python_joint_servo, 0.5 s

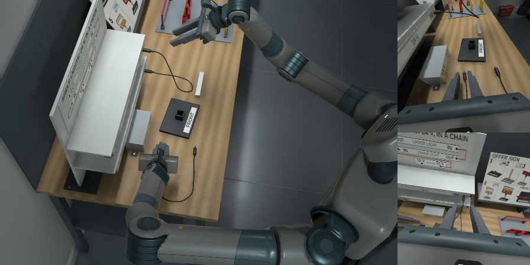R joints 68 16 -26 90 -137 93 8, 827 -118 1170, 67 36 -65, 48 -88 0, 38. L joints 99 40 -133 101 45 -4 -133, 694 121 873, 43 -63 -65, -83 -56 0, 24. Torso joints 705. Base. Camera 149 732 2371, 28 -43 -86, -79 -61 5
right.servo_j([1.179, 0.277, -0.446, 1.564, -2.395, 1.622, 0.144])
right.gripper.move(0.038)
left.servo_j([1.722, 0.691, -2.318, 1.768, 0.785, -0.071, -2.328])
left.gripper.move(0.024)
torso.move(0.705)
base.move(0.000, 0.000, 0.000)

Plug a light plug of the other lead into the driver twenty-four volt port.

left.servo_j([1.623, 0.656, -2.255, 1.702, 0.750, -0.093, -2.319])
